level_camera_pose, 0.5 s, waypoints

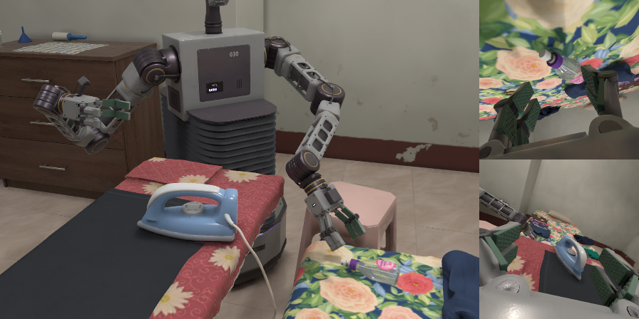R -342 362 1189, 91 7 -42, -41 -12 -91, 112. L 279 680 1063, 47 68 -56, 77 -1 64, 76. Camera 781, -1 39 92, 100 2 0
R414591547591507458459488409112 L570670516547568444577499564076

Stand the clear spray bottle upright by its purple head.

L574685511547568444577500564073
